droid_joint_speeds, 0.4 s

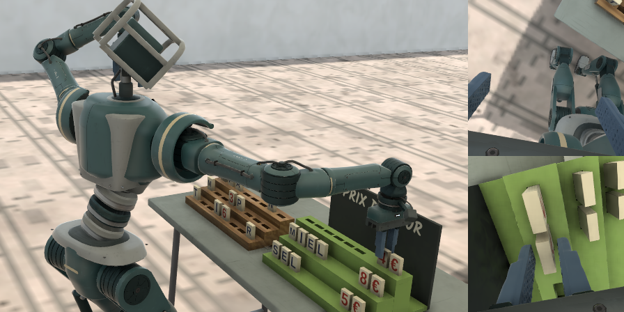R joints 95 98 -94 73 -91 91 -97, 290 -683 154, -1 0 -100, -95 30 1, 25. L joints 156 63 -107 116 136 -115 59, 268 277 434, 1 0 -100, 0 -100 0, 110. Torso joints 385. Base. Camera -1053 -1325 846, 72 62 -31, 66 -75 4

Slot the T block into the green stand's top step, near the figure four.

[0.01, 0.00, 0.04, 0.00, -0.02, 0.05, 0.00, 0.78, 0.00, 0.00, 0.00, 0.00, 0.00, 0.00, 0.00, 0.00, 0.000, 0.000, 0.000, 0.000]
